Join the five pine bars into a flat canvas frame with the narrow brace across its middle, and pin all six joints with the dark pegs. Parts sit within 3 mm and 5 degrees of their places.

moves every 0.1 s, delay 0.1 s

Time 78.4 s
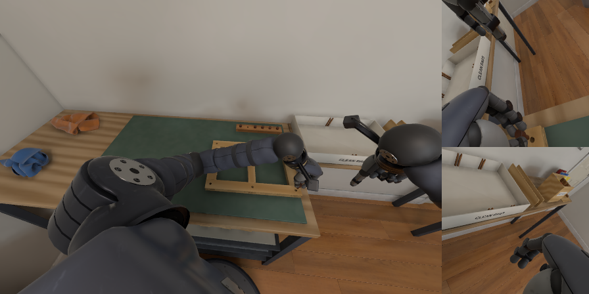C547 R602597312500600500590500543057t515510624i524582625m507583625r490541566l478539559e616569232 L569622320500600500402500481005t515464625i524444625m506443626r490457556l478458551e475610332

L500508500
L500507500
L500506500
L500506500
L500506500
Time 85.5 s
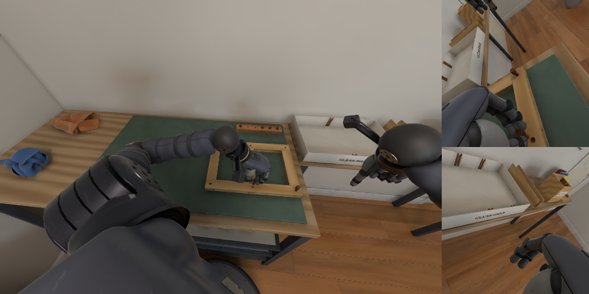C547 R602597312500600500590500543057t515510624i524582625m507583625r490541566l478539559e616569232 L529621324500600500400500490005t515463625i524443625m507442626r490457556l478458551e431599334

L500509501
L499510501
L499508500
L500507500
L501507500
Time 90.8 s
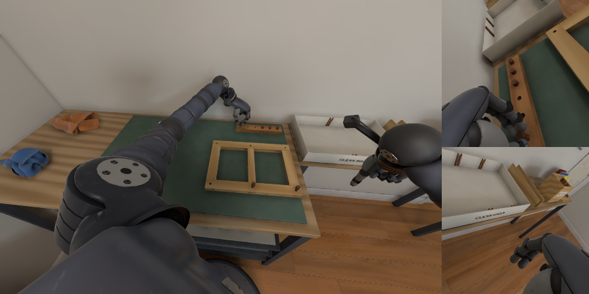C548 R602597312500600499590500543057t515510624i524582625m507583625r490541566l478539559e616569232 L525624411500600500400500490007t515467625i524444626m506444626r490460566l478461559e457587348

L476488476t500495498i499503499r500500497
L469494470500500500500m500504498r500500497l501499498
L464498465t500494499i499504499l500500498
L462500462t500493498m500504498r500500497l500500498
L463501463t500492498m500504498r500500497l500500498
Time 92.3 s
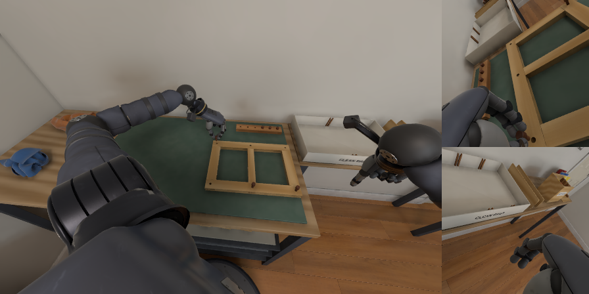C547 R602597312500600500590500543057t515510624i524582625m507583625r490541566l478539559e616569232 L495621381500600500400500490006t515466624i523444625m506445626r490458558l479459552e409572332

L500508500
L500510500500500499500
L500509500501500499500
L500507499501500499500
L500507499
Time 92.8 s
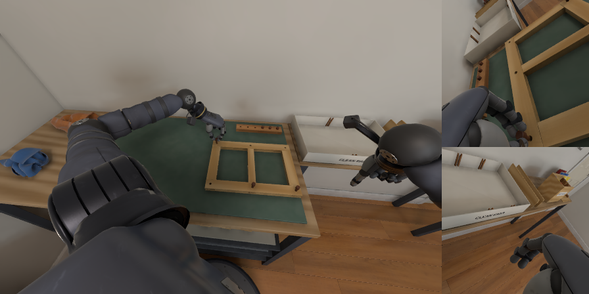C547 R602597312500600499590500543057t515510624i524582625m507583625r490541566l478539559e616569232 L495625381502600500400502490006t515466624i523444625m506445626r490458558l479459553e409575331

L500506500
L500506500
L500505500
Lt500493498m500504498
Li500503499
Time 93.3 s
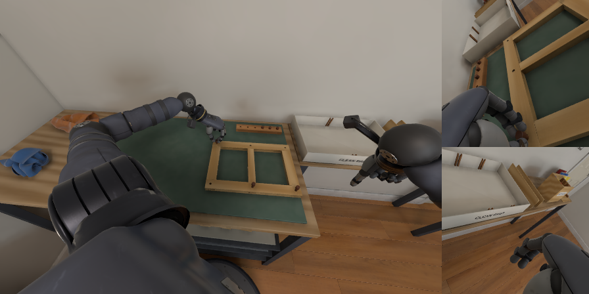C547 R602597312500600500590500543057t515510624i524582625m507583625r490541566l478539559e616569232 L495627381502600501401503490006t515466624i523444625m506445626r490458558l479459553e409577331

Lt500492498m500505498r500499499l500500499
Lt500493498m500504498
Lt500497499i499501500m500502499
L500501500t500501500i499499500m500499500r500501501l500500501
Lt500502500i500498500m500498500r500501501
L499500500t500503500i500497500m500497500
L499493500t500504500i500496500m500496500
L501484500t500506500i500491500m500490500r500500502l500500502
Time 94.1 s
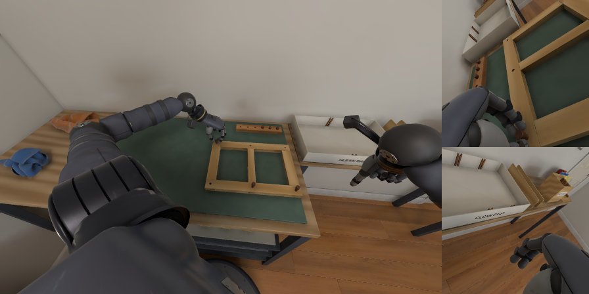C547 R602597312500600499590500543057t515510624i524582625m507583625r490541566l478539559e616569232 L494627381502600500400502490010t515468624i524442625m506443625r490458558l478459553e409577331

L510483504500499500500t500503500i500493500r500502503
L522488510500497500500m500495500r500503504l501502503e519512512
L531493515500496500500r500502504l501501503e531527514
L539497518499495500500r500500502
L544498520500494501500r500500502l500500502
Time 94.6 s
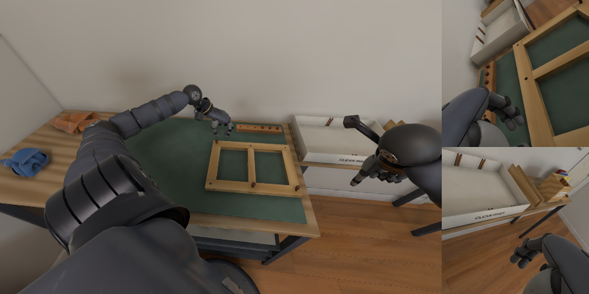C547 R602597312500600500590500543057t515510624i524582625m507583625r490541566l478539559e616569232 L503621385502600500401502487023t515472624i523434625m506434625r490461562l478460556e416581335

L546498521501494501500r500500502l500500502
L547498522501494500500r500500502
L546499522500494500500
L546500522500494500500r500499501l500501501
L545500521501494500500
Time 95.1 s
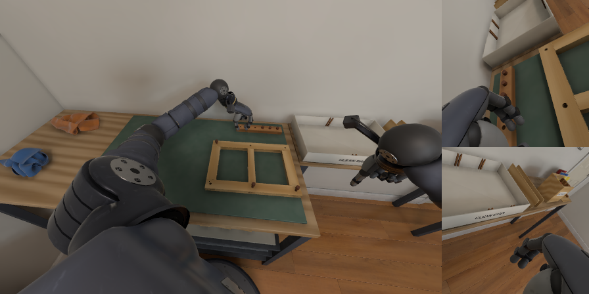C547 R602597312500600500590500543057t515510624i524582625m507583625r490541566l478539559e616569232 L527620396501600499403501476023t515472624i523434625m506434625r490461565l478460559e443590345

L544501520501495500500l501501501
L540503519501495500500
L533508517501495500500
L524514513501496500500
L515518508
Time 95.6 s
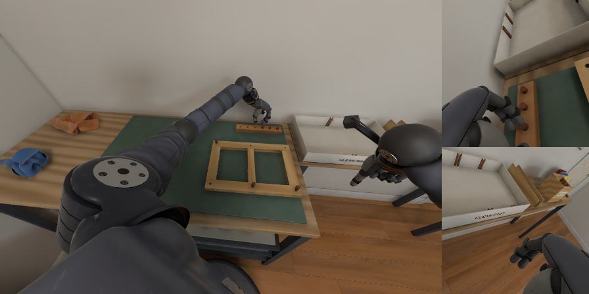C547 R602597312500600500590500543057t515510624i524582625m507583625r490541566l478539559e616569232 L549622407500600499406500467023t515472624i523434625m506434625r490460566l479461560e470588348

L506518504
L500514501
L499507500500499500500
hold
hold
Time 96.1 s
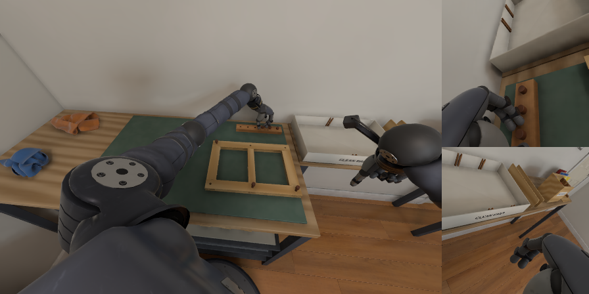C547 R602597312500600500590500543057t515510624i524582625m507583625r490541566l478539559e616569232 L553630409499600500406499465023t515472624i523434625m506434625r490460566l479461560e475589347

hold
L499501500t500495500i500505500m500505500
hold
L500500500t500495500i500505500m500505500
L501500500500501499500t500495500i500505500m500505500
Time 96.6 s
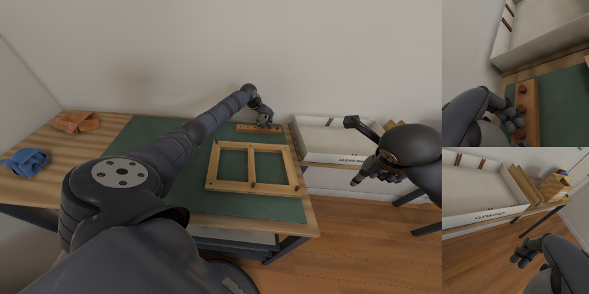C547 R602597312500600500590500543057t515510624i524582625m507583625r490541566l478539559e616569232 L553630409500600500406500465015t515469625i523438625m506438625r490460566l479461560e475589347

Lt500495500i500505500m500505500
Lt500495500i500505500m500505500
Lt500499500i500506500m500506500
L500499500t500496498i500502499m500502499
L500493500t501491497i499503498m499503498r500500498l500500498
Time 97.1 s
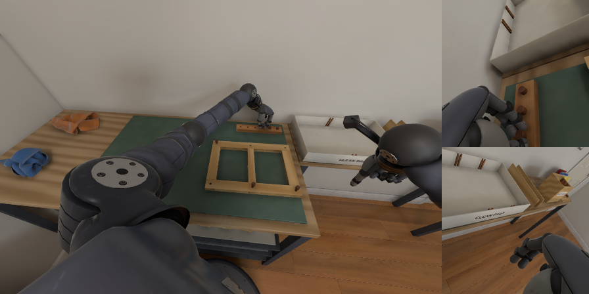C547 R602597312500600500590500543057t515510624i524582625m507583625r490541566l478539559e616569232 L554629409500600500406500466007t515466625i524444626m507444626r490460566l479461560e475589347

L500485499t501488496r500500497
L504480493500499500500i499503499m500504498l501500497
L508481485i499504499r500500497
L514487474500498500500t500492498i499505499r500500497l501499497
L519494465500497500500i499505498
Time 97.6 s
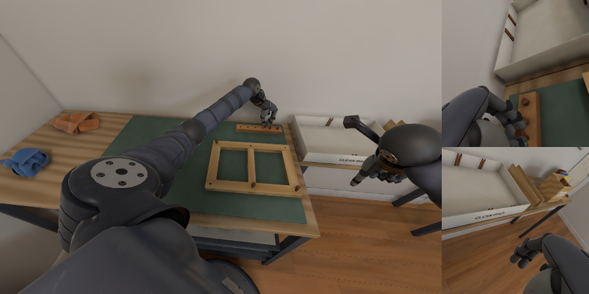C547 R602597312500600500590500543057t515510624i524582625m507583625r490541566l478539559e616569232 L556621405500600500407500464005t516464624i524443626m507443626r490460563l479461557e474588348

L524498459500497500500r500500497l500500498
L526500456500497500500l500500498
L525501456499497500500r500499497l500500498
L523501458499497500500
L518500467i499504499r500499498l500499498
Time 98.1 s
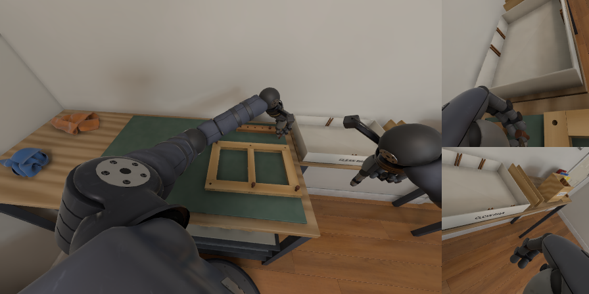C547 R602597312500600499590500543057t515510624i524582625m507583625r490541566l478539559e616569232 L569621382500600500409500459005t515464624i524443625m507443626r490460559l479460553e475594344

L512500478500499500500
L506500490
L502500497r500499499l500499499
hold
hold
L500504500m499505497r499499499
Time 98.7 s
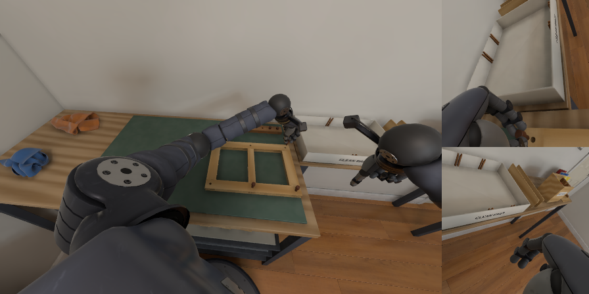C547 R602597312500600500590500543057t515510624i524582625m507583625r490541566l478539559e616569232 L574621374500600500410500457005t515464624i524443625m507443626r490458557l478459551e479597342

L500508500
L500509500
L500508500
L500507499
L500507499
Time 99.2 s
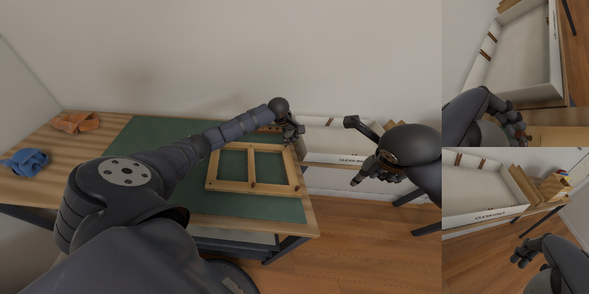C547 R602597312500600500590500543057t515510624i524582625m507583625r490541566l478539559e616569232 L574624374500600500410500457005t515464624i524443625m506443625r490458556l478458551e478598341

L500506500
L500506500
hold
hold
hold
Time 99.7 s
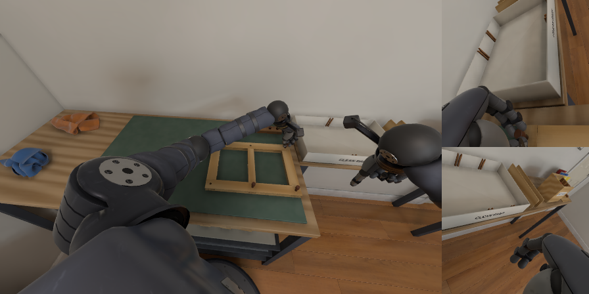C547 R602597312500600500590500543057t515510624i524582625m507583625r490541566l478539559e616569232 L574627374501600500410501457005t515464624i524444625m506444625r490458556l478458551e478599341

Lt500496499i500502500m500502500
L500502501t500499500i500499500m500500501
Lt500502500i500498500m500498500e499497502
L500501500t500503500i500497500m500497500
L499491501t500504500i500496500m500496500
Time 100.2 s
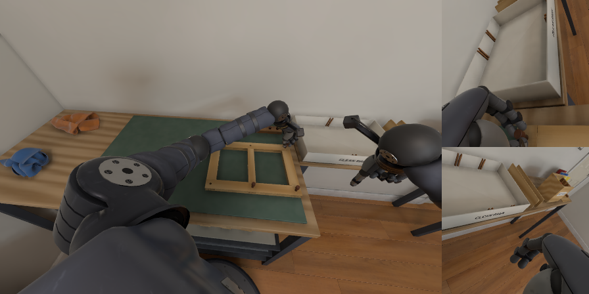C547 R602597312500600500590500543057t515510624i524582625m507583625r490541566l478539559e616569232 L574627374501600500410500457007t515465625i524443626m506443625r490458556l478458551e478598341

L498482503t500506500i500493500m500493500r500501502l500501501
L494482518500498500500r501503503l501503503
L490489533500497500500r500502506l501502505
L487495544500497500500r500501504
L485498548500497500500r500500503
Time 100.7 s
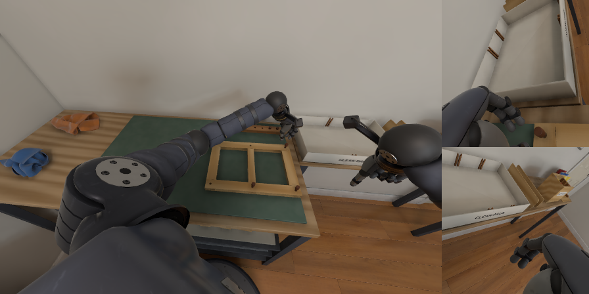C547 R602597312500600500590500543057t515510624i524582625m507583625r490541566l478539559e616569232 L571621382500600500411500455021t515472625i524435626m506435625r490460559l479461554e478594344

L485502547500496501500r500500502l500499503
L487504543500496500500r500500502
L490510533r500500502l500500502
L492516524501498500500r500500502l500500501
L496518512r500500502
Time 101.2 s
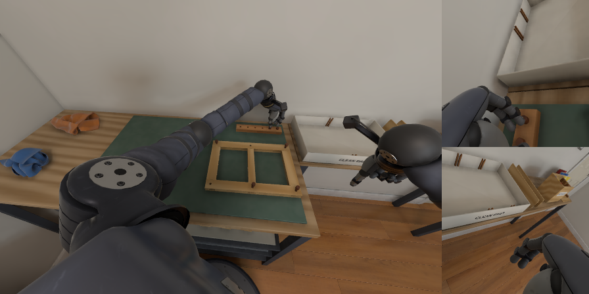C547 R602597312500600500590500543057t515510624i524582625m507583625r490541566l478539559e616569232 L564623405500600499413500450022t515472625i524435626m506435625r490460564l478460558e481588346

L499516504r500500502l500500501
L500510500
hold
L500500499
hold
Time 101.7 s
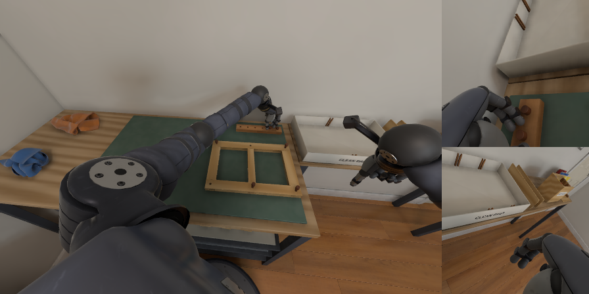C547 R602598312500600500590500543057t515510624i524582625m507583625r490541566l478539559e616569232 L563629408500600500414500449022t515472625i524435626m506435625r490460566l478460559e482589346

Lt500495500i500505500m501503501
L500501500t500494500i500506500m501504501
L500502500t500494500i500506500m500505500
Lt500495500i500506500m500506500
Lt500495500i500506500m500506500
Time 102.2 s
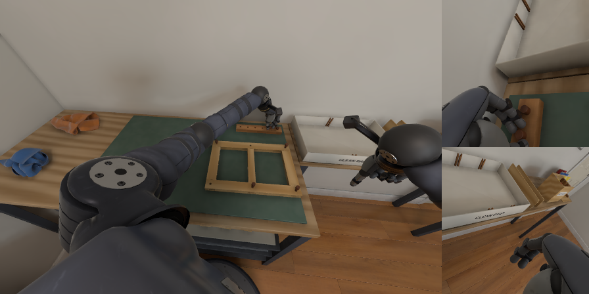C547 R602597312500600500590500543057t515510624i524582625m507583625r490541566l478539559e616569232 L563630408500600500414500449013t515467625i524440626m507438626r490460566l478460559e482589346

Lt500494500i500506500m500506500
Lt500498499m500502499
Lt500493497i499503498m500503498r500500499
L500500500t501489496i498504498m499505497r500500497l501500498
L500492500
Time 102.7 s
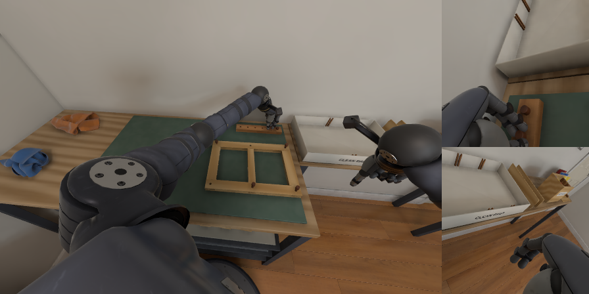C547 R602597312500600500590500543057t515510624i524582625m507583625r490541566l478539559e616569232 L563630408500600500414500449006t515466625i524445626m507443626r490460566l478460559e482589346

L499484499r500500497l501499497
L494480493i499505498r500500497
L487482486
L478488477r500500497l500500498
L471493470
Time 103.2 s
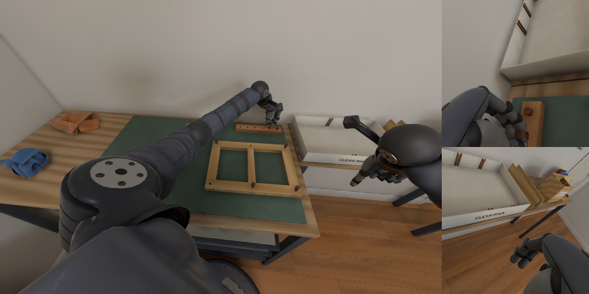C547 R602598312500600500590500543057t515510624i524582625m507583625r490541566l478539559e616569232 L560622405500600500414500449005t515464624i524444626m506443626r490460561l479459556e477589347

L466498465
L463499462r500499497l500499498e448508495
L463501461
L466501463
L474501472r499499499l500499498
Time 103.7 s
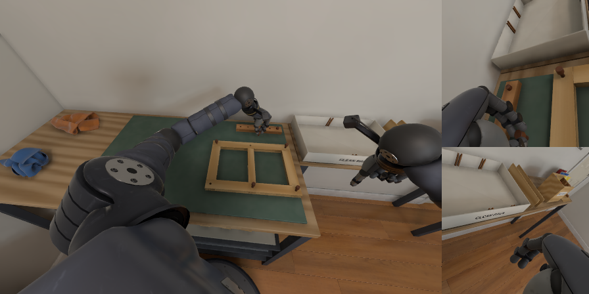C547 R602597312500600499590500543057t515510624i524582625m507583625r490541566l478539559e616569232 L542620386500600501414500449005t515464624i524445626m506443626r490460558l478459553e451594344

L482500481
L492500490
L498500497t500491497r500498499
hold
hold
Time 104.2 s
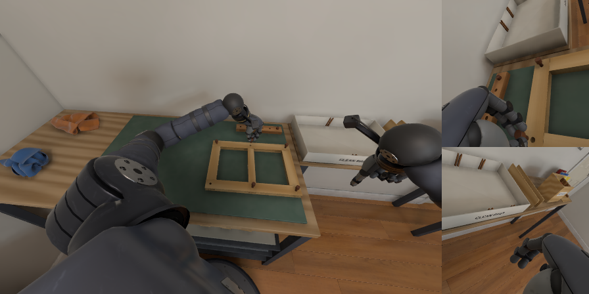C547 R602597312500600500590500543057t515510624i524582625m507583625r490541566l478539559e616569232 L534621377500600500414500449005t515464624i524445626m506443626r490458556l478458551e440594341

L500504500
L500509500
L501510500
L501508500
L500507500
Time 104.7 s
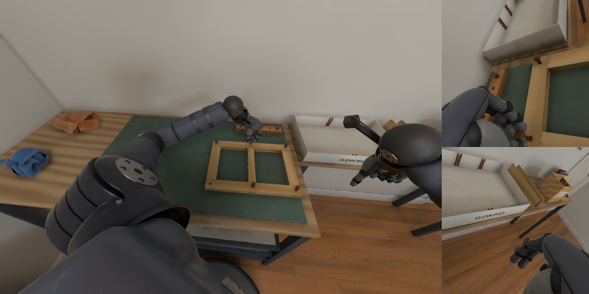C547 R602597312500600500590500543057t515510624i524582625m507583625r490541566l478539559e616569232 L534624377500600500414500449005t514464624i524445625m506443626r490457556l478458551e440595341

L500506499500500499500
L500506499
L500506500
hold
L500502500
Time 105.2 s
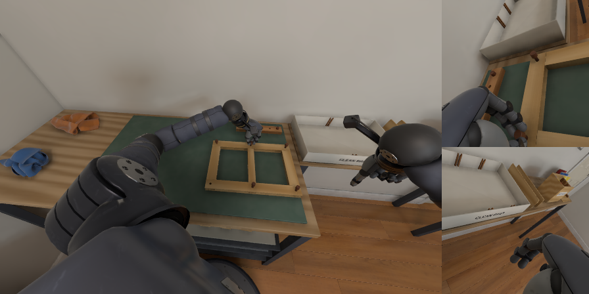C547 R602597312500600500590500543057t515510624i524582625m507583625r490541566l478539559e616569232 L535627377501600500414501449005t514464624i524445625m506443625r490457556l478458551e439596340

hold
hold
L500500500t501493499i499503499m500503499
Lt500498500i500501500m500501500
Lt500501500i500499500m500499500
L500498500t500502500i500498500m500498500
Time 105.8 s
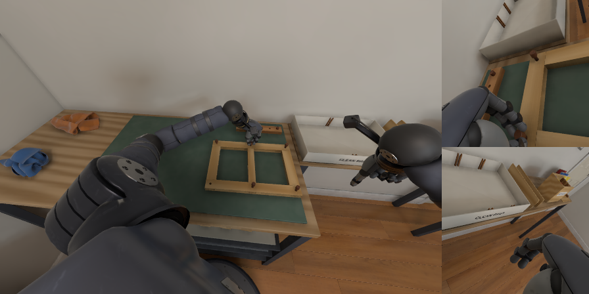C547 R602597312500600500590500543057t515510624i524582625m507583625r490541566l478539559e616569232 L534627377501600500414500449006t514465625i524444626m506443626r490457556l478458551e439596340

L500490500t500503500i500497500m500497500
L503482503t500504500i500496500m500496500
L515482512t500506500i500492500m500493500r500502504l501502503
L529488522r500501504l501503504
L538495528t501503500r500502507l500501503
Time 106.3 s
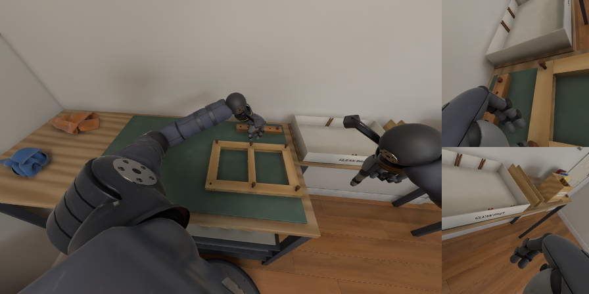C547 R602597312500600500590500543057t515510624i524582625m507583625r490541566l478539559e616569232 L539621381501600500414501449018t514471625i524438626m506436626r490458558l478459553e444595342

L542499531l501502503
L542500533500500501500r500500504l501502503
L542500533r500500502
L540501531r500500502l500500502
L537505528
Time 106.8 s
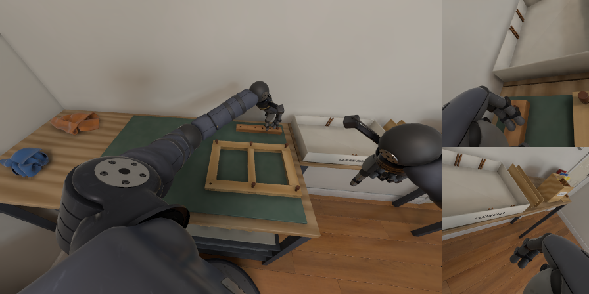C547 R602597312500600500590500543057t515510624i524582625m507583625r490541566l478539559e616569232 L561620398499600498414499449023t515472625i524434626m506434626r490459564l479462557e472591346

L529511523
L521516516r500500501l500500501
L511518509
L503517504
L499512501l500499501
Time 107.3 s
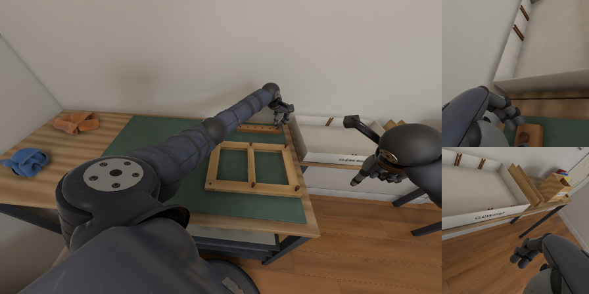C547 R602597312500600500590500543057t515510624i524582625m507583625r490541566l478539559e616569232 L573627407499600499414499449023t515472625i524434626m506434626r490460566l479462559e492584345

hold
hold
hold
Lt500495500i500505500m501505500
L500501500t500494500i500506500m501506500
Lt500494500i500506500m500506500
